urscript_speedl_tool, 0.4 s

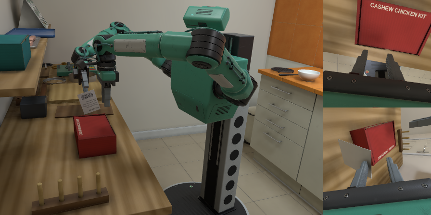R -323 371 1219, 30 56 -77, 18 -83 -53, 40. L -195 352 1006, -3 100 -2, -36 1 93, 40. Base. Camera 538, 1 34 94, 100 -4 0

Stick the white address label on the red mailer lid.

speedl(in_tool([-0.006, 0.007, 0.026, 1.00, 0.23, 0.21]), a=5) # right
rq_move(162) # right
speedl(in_tool([0.000, -0.002, 0.000, 0.00, 0.00, 0.00]), a=5) # left
rq_move(163) # left
set_base([0.000, 0.000, 0.000])
